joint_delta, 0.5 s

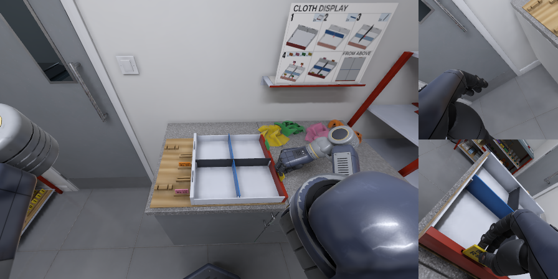R joints 102 45 -54 85 82 -111 -92, 296 -472 101, 13 1 -99, 43 90 7, 0, tips 15 40 125, 24 53 125, 7 53 126, -10 43 56, -22 42 51. L joints -7 108 85 114 -78 -109 -123, 356 383 264, 0 0 -100, -94 34 0, 96, tips 15 12 123, 21 -106 124, 4 -106 125, -13 -107 122, -28 -104 102. Torso joints 651. Base. Head -26 44. Camera 106 -37 645, 64 -32 -70, -44 -90 0

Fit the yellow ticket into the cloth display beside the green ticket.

R504493496501494502495500t505536481i496486493m497478486r500500500l501499501 B500500500
